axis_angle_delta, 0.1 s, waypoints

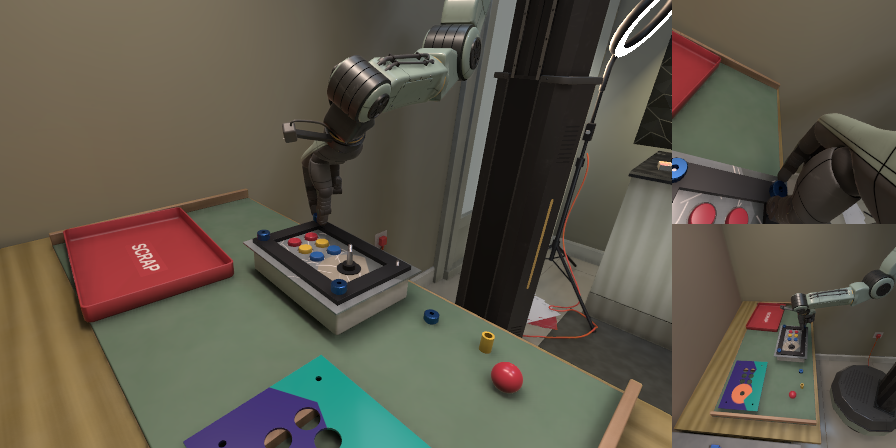R 533 219 895, 0 0 -100, 5 -100 0, 10, tips 19 35 149, 21 77 150, 8 52 89, -13 48 80. Base. Camera 688 860 1166, -26 -87 -41, -96 27 3

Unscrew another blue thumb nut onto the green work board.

position: -0.1 0.0 0.0; rotation: 0.47 0.51 0.73 0.1; gripper: 0.5; thumb: 0.0 0.3 0.0; index: 0.1 -0.6 0.0; middle: 0.0 0.0 0.0; ring: 0.0 0.0 0.0
base: 0.0 0.0 0.0
